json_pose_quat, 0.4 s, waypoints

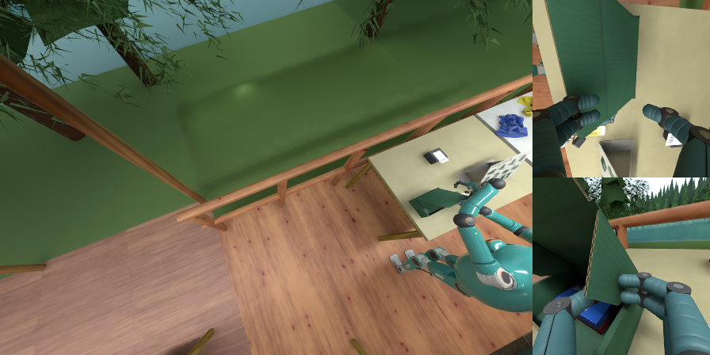R 538 -105 111, 81 58 -10, 57 -82 -8, 2, tips 0 -13 132, 12 5 130, -12 6 130. L 540 -34 266, 11 0 -99, 99 3 11, 54, tips 0 36 134, 12 -35 135, -12 -35 135. Base. Camera 569 1366 1616, 38 -6 -92, -31 -95 -7
{"right": {"position": [0.538, -0.105, 0.111], "rotation": [0.230, -0.714, -0.198, -0.631], "gripper": 0.002, "thumb": [0.000, -0.013, 0.132], "index": [0.012, 0.005, 0.130], "middle": [-0.012, 0.006, 0.130]}, "left": {"position": [0.540, -0.034, 0.266], "rotation": [0.040, 0.694, 0.718, 0.037], "gripper": 0.054, "thumb": [0.000, 0.036, 0.134], "index": [0.012, -0.035, 0.135], "middle": [-0.012, -0.035, 0.135]}, "base": [0.000, 0.000, 0.000]}

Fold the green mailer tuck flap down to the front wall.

{"right": {"position": [0.538, -0.105, 0.109], "rotation": [0.233, -0.717, -0.199, -0.627], "gripper": 0.001, "thumb": [0.000, 0.003, 0.119], "index": [0.012, -0.004, 0.125], "middle": [-0.012, -0.005, 0.124]}, "left": {"position": [0.499, -0.029, 0.227], "rotation": [0.040, 0.698, 0.714, 0.036], "index": [0.012, -0.036, 0.135]}}
